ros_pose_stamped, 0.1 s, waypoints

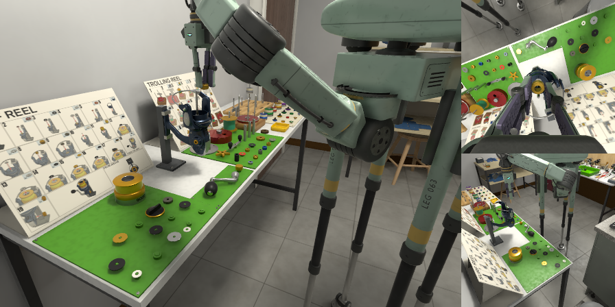R 459 -356 308, 0 0 -100, 97 24 0, 23. Base. Camera 791 367 431, -46 -79 -41, -87 50 1
pose: {position: {x: 0.4592, y: -0.3561, z: 0.3083}, orientation: {x: 0.618, y: 0.786, z: -0.001, w: 0.001}}
gripper: {position: 0.0231}
base: {forward: 0.0000, left: 0.0000, turn_left: 0.000}

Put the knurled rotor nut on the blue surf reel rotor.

pose: {position: {x: 0.4656, y: -0.3791, z: 0.3064}, orientation: {x: 0.618, y: 0.786, z: -0.001, w: 0.001}}
gripper: {position: 0.0183}
base: {forward: 0.0002, left: 0.0008, turn_left: 0.000}
